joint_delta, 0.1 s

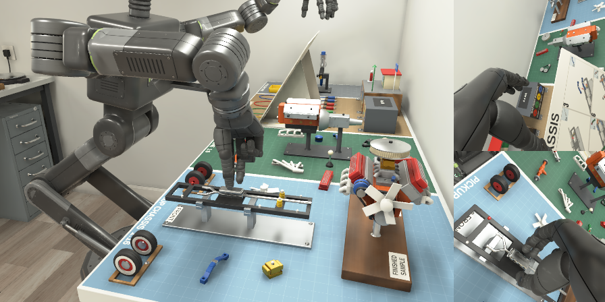R joints 129 68 -123 68 -55 87 81, 488 -502 880, 9 -24 -97, -6 97 -25, 30, tips 15 25 125, 23 70 126, 6 69 125, -10 41 61, -22 40 55. L joints 111 45 -54 76 98 -99 -14, 548 252 1116, 0 0 -100, -62 78 0, 96, tips 15 12 123, 21 -106 124, 4 -106 125, -13 -107 122, -28 -104 102. Torso joints 174. Base. Camera 663 -1088 1181, -28 88 -38, 96 29 -2

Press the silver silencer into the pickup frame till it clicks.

R487506507452525513495499t500500499i500499500m500500500r500500502l501499502 B500500500
